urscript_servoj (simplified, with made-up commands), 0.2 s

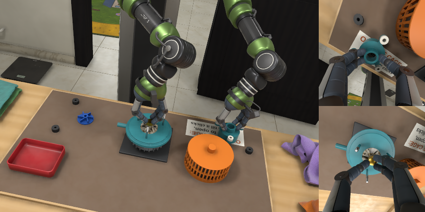R joints -29 19 59 -32 -92 -67, 492 -39 113, -2 8 -100, -15 98 8, 7, tips 0 -14 145, 12 11 146, -12 10 145. L joints 10 7 67 38 -75 85, 477 235 71, -1 5 -100, 26 -96 -5, 26, tips 0 22 145, 12 -21 146, -12 -21 146. Torso joints 823. Base. Camera 1149 -153 740, -74 16 -65, 10 99 12
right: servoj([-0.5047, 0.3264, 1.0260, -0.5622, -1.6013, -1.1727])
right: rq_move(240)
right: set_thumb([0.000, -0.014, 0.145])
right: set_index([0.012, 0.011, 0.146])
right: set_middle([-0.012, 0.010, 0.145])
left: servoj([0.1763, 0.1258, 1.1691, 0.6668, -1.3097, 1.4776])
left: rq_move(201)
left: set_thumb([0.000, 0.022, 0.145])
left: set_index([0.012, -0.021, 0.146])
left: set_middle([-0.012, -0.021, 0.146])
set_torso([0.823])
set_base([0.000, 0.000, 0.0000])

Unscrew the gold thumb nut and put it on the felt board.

right: servoj([-0.5139, 0.2210, 1.1691, -0.6227, -1.2820, -1.6844])
right: rq_move(255)
right: set_thumb([0.000, -0.010, 0.144])
right: set_index([0.012, 0.009, 0.145])
right: set_middle([-0.012, 0.009, 0.146])
left: rq_move(232)
left: set_thumb([0.000, 0.014, 0.142])
left: set_index([0.012, -0.014, 0.144])
left: set_middle([-0.012, -0.015, 0.144])
